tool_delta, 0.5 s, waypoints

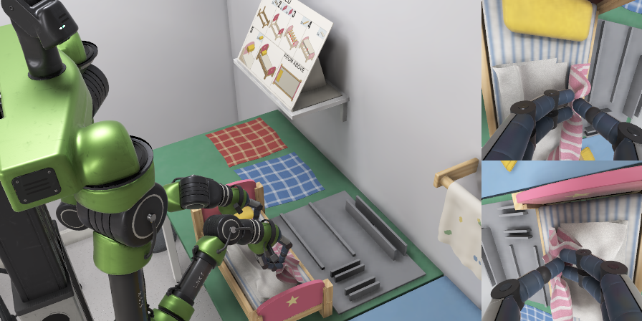R 14 1117 1004, 32 94 14, -86 35 -38, 0, tips 0 -6 142, 12 6 144, -12 7 144. L -67 1121 1152, 31 94 15, 85 -35 39, 0, tips 0 22 143, 12 6 144, -12 7 143. Base. Camera 1292, -5 61 79, 100 8 0

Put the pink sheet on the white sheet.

R501546513523499501500t500513493i500488494m500488494 L500455516477500500500t500484494i500511494m500509494
